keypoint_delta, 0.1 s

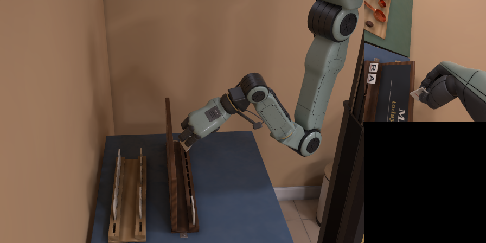R 22 768 1214, -47 74 48, -73 -1 -69, 1, tips 20 44 148, 30 65 149, 8 64 149, -13 51 67. Camera 1060, 0 50 86, 100 0 0

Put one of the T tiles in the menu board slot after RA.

R507525520525525477527522489t500508498i500497499m499496498r500499500
